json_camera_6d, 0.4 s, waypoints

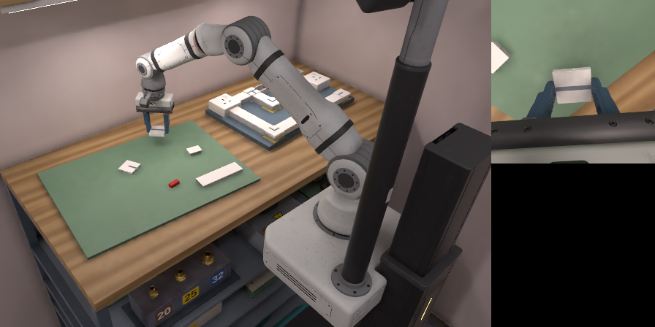R -285 -113 1440, -3 79 61, -100 -6 2, 48. Base. Camera 1744, 4 -79 -61
{"arm": {"position": [-0.285, -0.113, 1.440], "rotation": [-0.051, 0.606, -0.794, -0.998, -0.056, 0.022], "gripper": 0.048}, "base": [0.000, 0.000, 0.000]}

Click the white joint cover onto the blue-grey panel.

{"arm": {"position": [-0.204, -0.140, 1.392], "rotation": [-0.057, 0.602, -0.797, -0.998, -0.061, 0.026], "gripper": 0.038}, "base": [0.000, 0.000, 0.000]}
